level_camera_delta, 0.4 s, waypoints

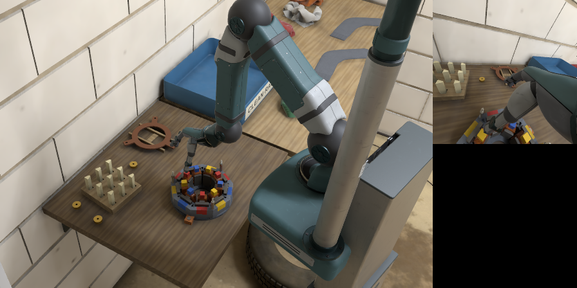R -59 1084 1095, -40 90 -14, -36 -2 93, 96, tips 16 -12 123, 24 104 125, 7 106 126. Base. Camera 1214, 3 68 73, 100 -5 0

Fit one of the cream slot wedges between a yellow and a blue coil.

R466507494473517495479t500518502i500488501m500488500 B500500500
